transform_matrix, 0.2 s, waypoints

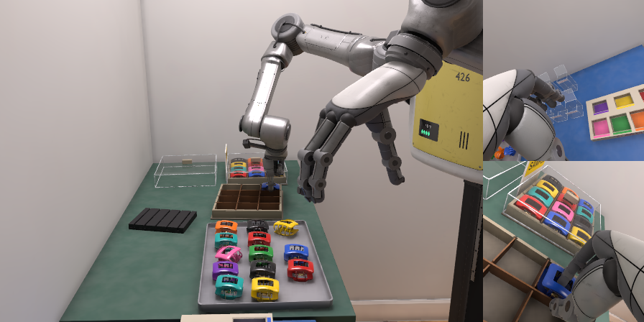R 311 -525 41, 2 1 -100, -44 -90 -2, 9, tips 16 33 134, 18 67 135, 7 49 68, -11 46 60. L 567 317 365, 0 0 -100, -100 0 0, 104, tips 9 10 133, 25 -112 135, 7 -113 135, -11 -113 131. Base. Camera 887 803 566, -32 -90 -29, -94 35 -2
right matrix: 0.900 -0.435 0.021 0.311 -0.436 -0.900 0.007 -0.525 0.016 -0.015 -1.000 0.041; gripper: 0.009; thumb: 0.016 0.033 0.134; index: 0.018 0.067 0.135; middle: 0.007 0.049 0.068; ring: -0.011 0.046 0.060
left matrix: 0.000 -1.000 -0.002 0.567 -1.000 0.000 0.000 0.317 0.000 0.002 -1.000 0.365; gripper: 0.104; thumb: 0.009 0.010 0.133; index: 0.025 -0.112 0.135; middle: 0.007 -0.113 0.135; ring: -0.011 -0.113 0.131
base: 0.000 0.000 0.000

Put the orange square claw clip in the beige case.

right matrix: 0.900 -0.435 0.021 0.311 -0.436 -0.900 0.007 -0.525 0.016 -0.015 -1.000 0.043; gripper: 0.008; thumb: 0.016 0.034 0.133; index: 0.017 0.069 0.135; middle: 0.007 0.048 0.072; ring: -0.011 0.043 0.067
left matrix: 0.000 -1.000 -0.002 0.567 -1.000 0.000 -0.001 0.317 0.001 0.002 -1.000 0.365
